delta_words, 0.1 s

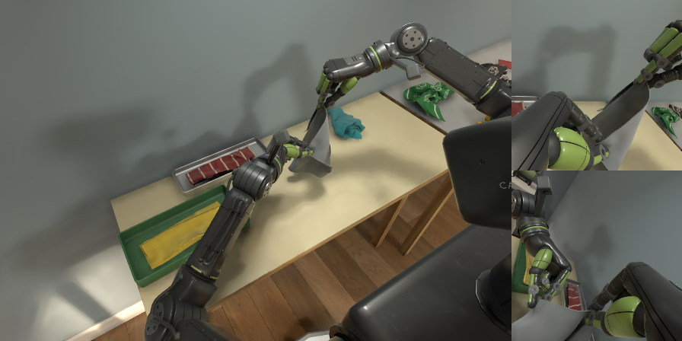R 156 444 623, -38 93 -4, -92 -38 -9, 0, tips 15 42 126, 17 54 126, 6 45 63, -10 43 56, -22 42 51. L 117 527 556, 84 43 32, 35 3 -94, 0, tips 14 -38 125, 17 -52 126, 6 -45 63, -10 -43 56, -22 -42 51. Base. Camera 1515, -2 74 68, 100 2 0

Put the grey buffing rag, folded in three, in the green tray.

R right 1 down 2 tipnear 1 cw 2t501514495i502485494m500500501r499500500l501499500 L left 2 up 4 near 1 ccw 1 tipleft 1t501485495i502513495m500500501r500500500l500500501 B500500500
